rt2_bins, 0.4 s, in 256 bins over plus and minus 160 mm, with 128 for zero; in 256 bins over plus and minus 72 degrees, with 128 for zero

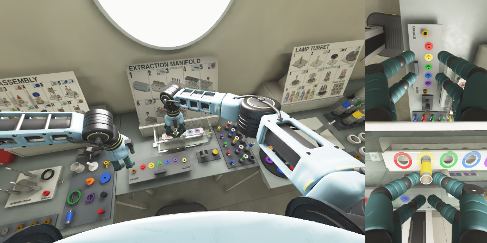R 475 -3 118, -19 -3 -98, 10 -99 1, 15, tips 19 -15 131, 19 16 131, -19 10 129, -19 -8 129. L 331 187 205, 0 0 -100, 99 13 0, 31, tips 19 23 131, 19 -23 131, -19 -23 131, -19 23 131. Base. Head -5 55. Camera 126 -5 718, 57 -5 -82, -9 -100 0

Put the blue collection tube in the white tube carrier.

0 119 93 150 128 128 128 204 128 126 128 128 129 128 128 133 130 128 122 130 128 128 128 128 128 128 186 128 128 128 128 128 128 128 128 128 128 128 128 128 128 128 128 128
